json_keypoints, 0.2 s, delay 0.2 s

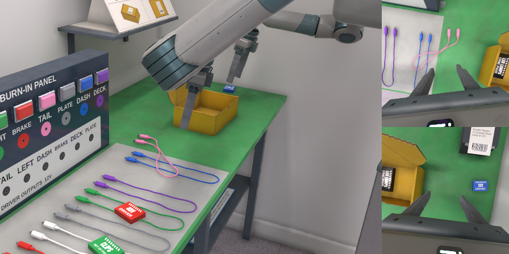R 608 -368 112, 19 10 -98, 20 -98 -6, 94. L 492 131 114, 15 8 -98, 50 -87 0, 70. Base. Camera -193 1144 629, 50 -77 -40, -82 -57 7
{"right": {"points": [584.9, -379.7, 229.5, 596.9, -312.5, 115.7, 619.2, -423.7, 109.1]}, "left": {"points": [473.5, 120.6, 231.8, 514.4, 91.8, 113.8, 469.4, 169.6, 113.5]}, "base": [0.0, 0.0, 0.000]}

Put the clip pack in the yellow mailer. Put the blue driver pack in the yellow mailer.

{"right": {"points": [585.8, -380.9, 228.9, 597.8, -313.8, 115.0, 620.1, -425.0, 108.4]}, "left": {"points": [438.2, 244.2, 222.0, 484.3, 225.4, 103.9, 422.7, 290.9, 103.6]}}
